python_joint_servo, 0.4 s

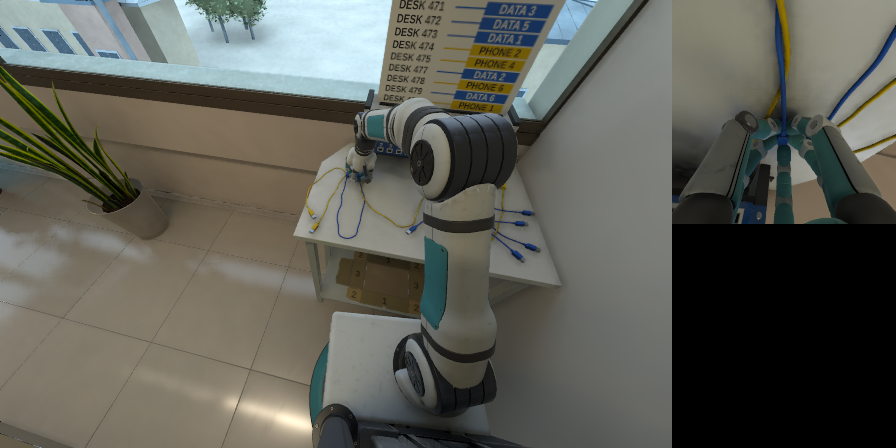R joints -16 31 89 -1 47 -33, 683 170 17, 23 5 -97, 63 75 19, 17, tips 0 -16 145, 13 -4 145, 7 9 146, -13 18 144, -13 -5 147. Torso joints 479. Base. Camera 14 194 616, 58 5 -81, 9 -100 0
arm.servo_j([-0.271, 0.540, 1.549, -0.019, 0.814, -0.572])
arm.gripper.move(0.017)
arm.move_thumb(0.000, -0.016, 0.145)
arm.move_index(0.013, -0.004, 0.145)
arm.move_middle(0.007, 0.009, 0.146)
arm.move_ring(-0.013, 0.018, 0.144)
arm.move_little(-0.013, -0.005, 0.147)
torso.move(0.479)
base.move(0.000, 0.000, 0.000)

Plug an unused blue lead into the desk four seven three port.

arm.servo_j([-0.270, 0.536, 1.542, -0.018, 0.835, -0.573])
arm.gripper.move(0.002)
arm.move_thumb(0.000, -0.004, 0.138)
arm.move_index(-0.007, 0.002, 0.132)
arm.move_middle(-0.007, -0.009, 0.131)
arm.move_ring(-0.001, 0.002, 0.134)
arm.move_little(0.010, 0.004, 0.131)
